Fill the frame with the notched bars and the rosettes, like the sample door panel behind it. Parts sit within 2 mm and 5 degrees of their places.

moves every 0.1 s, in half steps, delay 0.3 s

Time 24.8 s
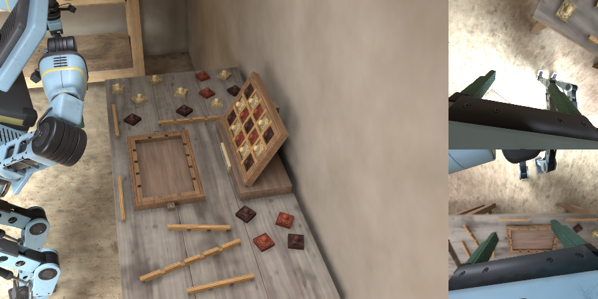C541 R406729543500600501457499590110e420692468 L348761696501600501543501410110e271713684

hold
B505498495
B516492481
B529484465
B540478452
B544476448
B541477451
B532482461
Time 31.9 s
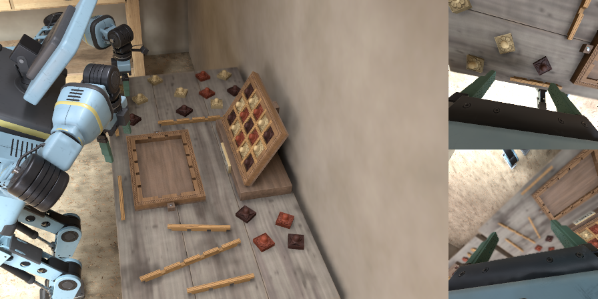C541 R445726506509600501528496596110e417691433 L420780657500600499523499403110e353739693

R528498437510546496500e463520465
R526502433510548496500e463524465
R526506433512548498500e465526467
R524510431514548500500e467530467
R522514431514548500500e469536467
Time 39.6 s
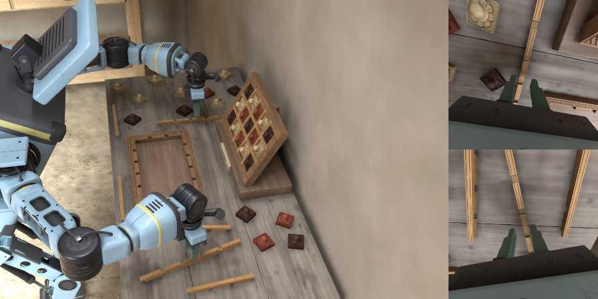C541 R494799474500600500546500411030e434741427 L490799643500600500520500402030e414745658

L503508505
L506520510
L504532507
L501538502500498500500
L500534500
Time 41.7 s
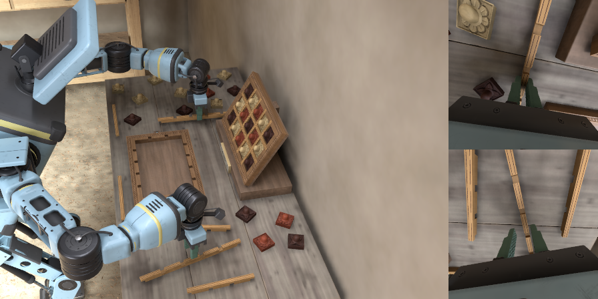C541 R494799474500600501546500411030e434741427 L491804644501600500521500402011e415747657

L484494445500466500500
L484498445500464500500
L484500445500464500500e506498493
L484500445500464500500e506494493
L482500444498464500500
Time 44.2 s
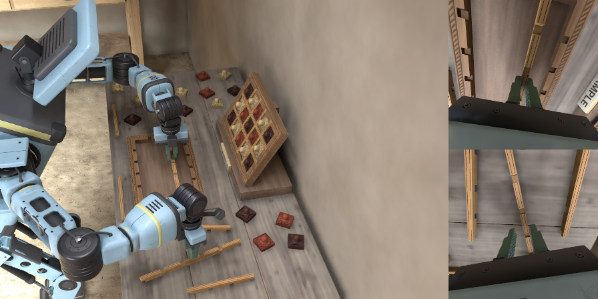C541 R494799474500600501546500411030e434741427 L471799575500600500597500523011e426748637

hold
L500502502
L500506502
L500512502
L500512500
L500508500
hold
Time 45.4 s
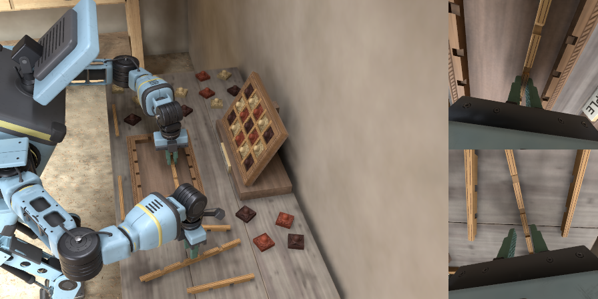C541 R494799474500600501546500411030e434741427 L471804575500600500597500523011e425751637

R500540498 L500506500
R500524500 L499508504
L499510504500500500500
L500510502502500500500
L500510502
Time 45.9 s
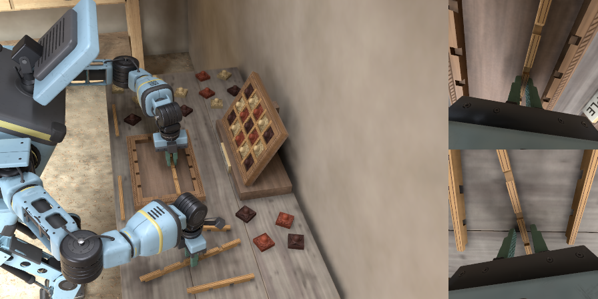C541 R494808473500600500544500410030e434744427 L471805575501600499597499524011e425752637

L500510500
L500512500
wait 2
L500504500
L500496500
L500488500
L500480500500500500500
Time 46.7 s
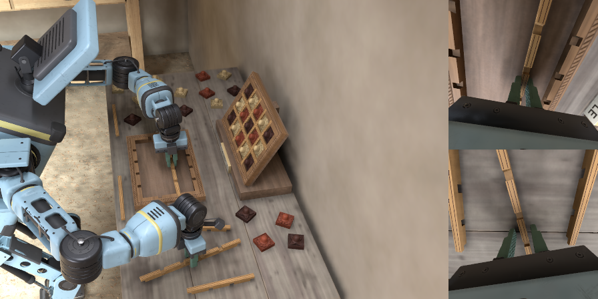C541 R494808472501600500544500410030e434744427 L471806575501600501597499524011e425752637

L500486500
hold
hold
L502500499494500499500
L503502497490502498500
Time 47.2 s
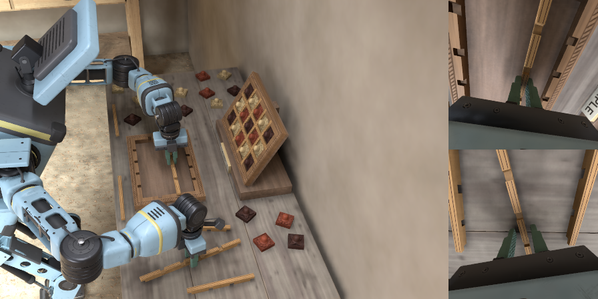C541 R494808472501600500544500410030e434744427 L471803575501600500597499524011e425751637

L500506498
L500508498
L500508500
L499510504502500500500
L500510502502500500500
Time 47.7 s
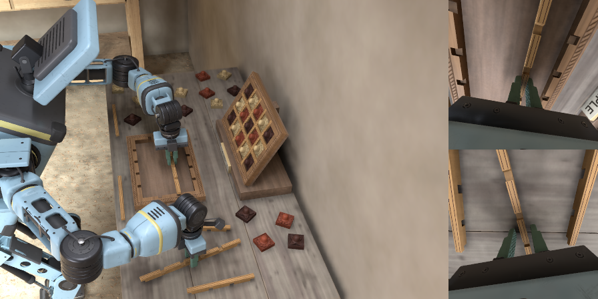C541 R494808473501600500544500410030e434744427 L472804575502600496597499523011e425752639

L500508500502500500500
L500508500
L500508500
hold
hold
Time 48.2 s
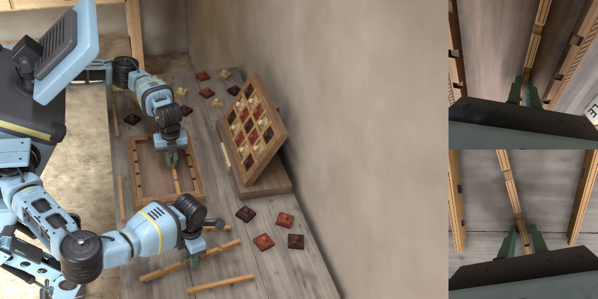C541 R494808472501600500544500410030e434744427 L471806575501600497597499523011e425753638

R500500500500500500470 L500502500500500500519
hold
hold
hold
hold
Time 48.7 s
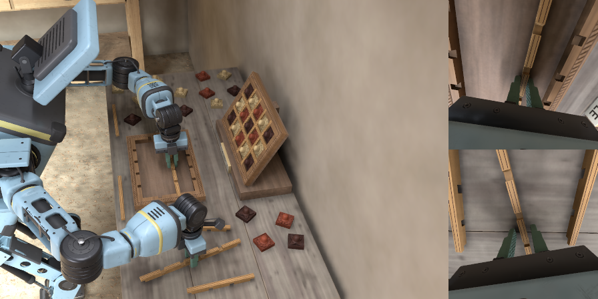C541 R494808472501600500544500410030e434744427 L471807575501600498597499523021e425753638

hold
R500496500 L500494500
R500474502 L500466500
R499450506500498500500 L497442503
R490434524500488500500 L476448523
R478434548500478502500 L452470548
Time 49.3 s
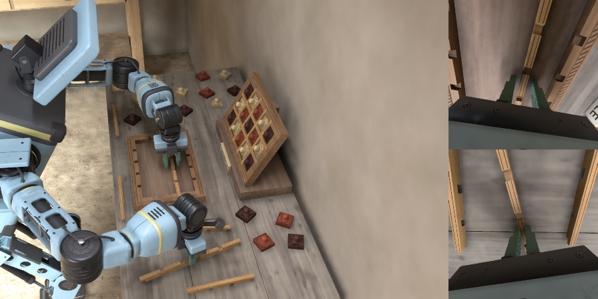C541 R494808472501600500544500410011e434744427 L471807575501600498597499523030e425753638

R470458575498470501500 L437486565
R465486588498466500500 L429496574501498502500
R462500592500464500500e529494534 L424500577
R462500592502464500500 L423500576
R462500594502462500500 L423502576
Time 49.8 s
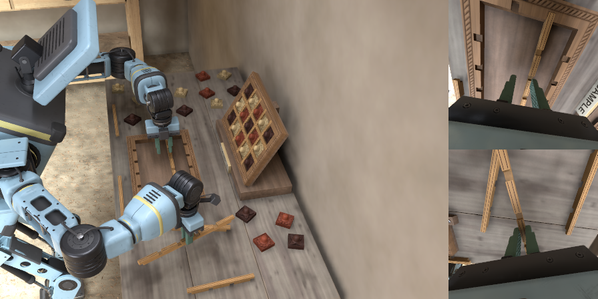C541 R490794483501600500557499418011e436740429 L462797584502600497597499523030e420748650

R462502594500462502500 L424504577
R464500594500464500500 L425500575
R462500594500464500500e537496562 L425500575
R462500592500464500500e534494564 L424500577501498502500
R464498592502464500500e533496571 L424500577
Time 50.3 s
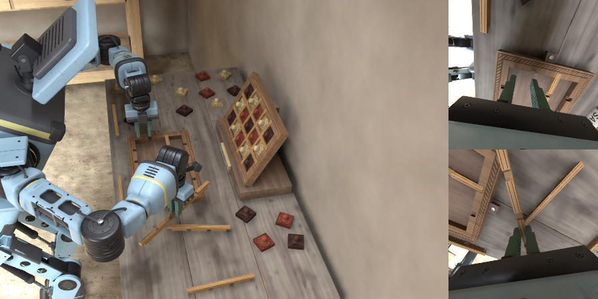C541 R480794509501600499582499443011e445740441 L442797606502600498597499524030e402749672

R462498594501464502500 L425500575
R462500594500464500500 L427502573
R462500594500464500500 L440508562
R464500594500464500500 L457512543
R464502592500464500500 L478510522502500500500
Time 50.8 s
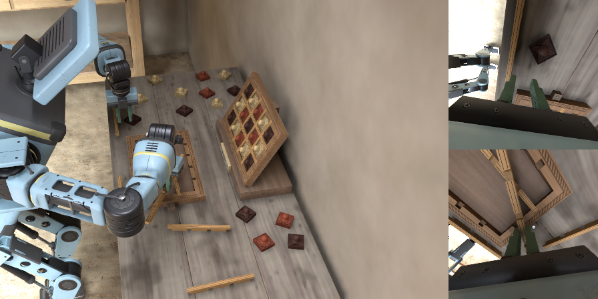C541 R470793535500600500597500475011e455739460 L421797627501600499597499525030e374747688

R464504590502464500500 L494504507
R469512579502468500500e502502579
R475520562500472500500
R485526536500484500500
R495526511
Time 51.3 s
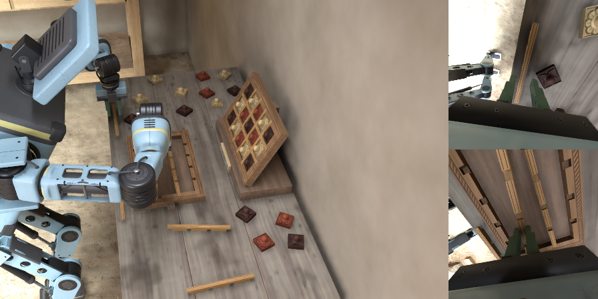C541 R459794561500600500600500510011e459740485 L411799637501600500597499525030e357745692

R500516500502500500500
hold
hold
hold
R504506499500502500500
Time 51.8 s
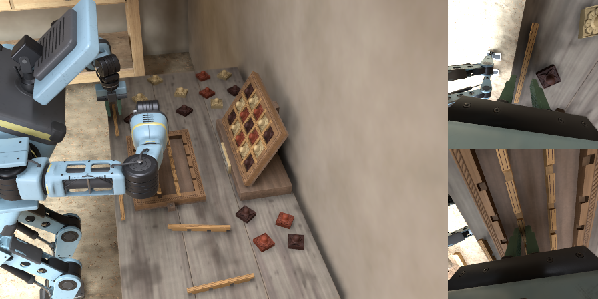C541 R456800570500600500597500523011e459743494 L411799637501600500597499525030e357745692

R511512498500504500500
R509514498
R502514499
hold
hold
hold
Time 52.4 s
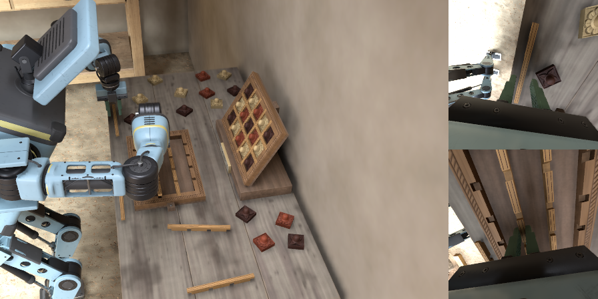C541 R457802570500600500598500521011e459744493 L411799637501600500597499525030e357745692

R500504500 L498510500
R500506500500502500500 L498524501
R500508498 L498534501e498502500
R500508500 L500538500
R500510502 L500534498
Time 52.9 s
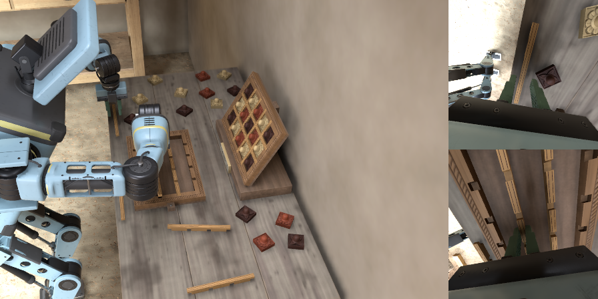C541 R457803570501600500598500521011e459744494 L410800637501600500597499525030e357746692

R499510504504500501500 L498528500498500501500
R500510502504500501500 L500516500
R500508502502500500500
R500510500
R500508500
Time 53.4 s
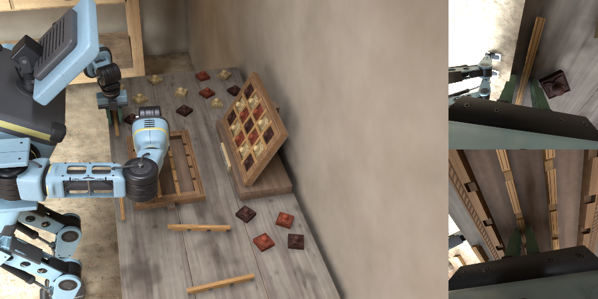C541 R457805570500600501598500521011e459746493 L410809637500600500597500525030e357748692

R500506500
hold
hold
R500506500498500500519 L500500500500500500470
hold
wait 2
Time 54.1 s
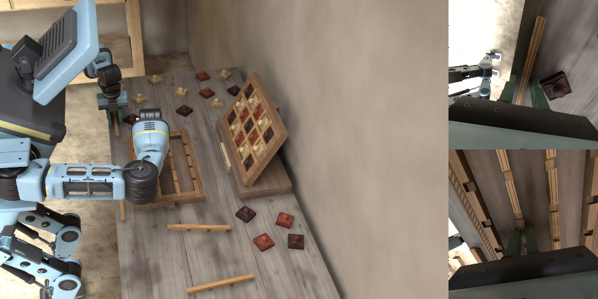C541 R457806570500600502598500521011e459747492 L410809637500600499597500525030e357748692

hold
hold
R500500500
hold
R500482500 L500488500
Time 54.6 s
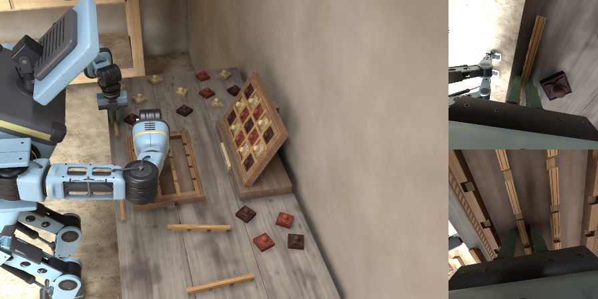C541 R457807570500600502598500521030e459747493 L410809637500600499597500525011e357748692

R500454500 L502464500
R507444489500494500500 L507446496502506500500
R515460473500484500500 L516438485502518500500
R526478459500474500500 L526448477500530500500
R532490450500468502500 L533470473500534500500
R534496444500466502500 L536488469500534500500
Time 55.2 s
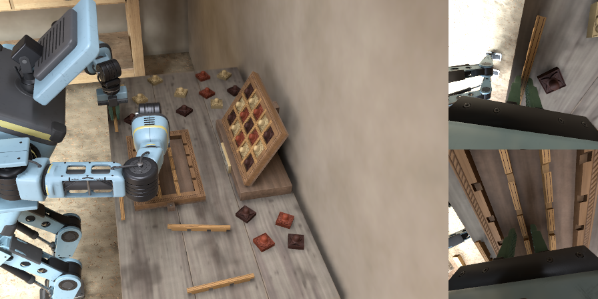C541 R458800569500600502597500522030e459743492 L411802636500600500597500523011e358746692

R535500440498466500500 L536496467500534500500
R536500441498466500500 L536500467500536500500e556500482
R536500443500466500500 L536502467500536500500
R536500443500466500500 L538500468500536498500
R534502442500466500500 L537500465500536498500
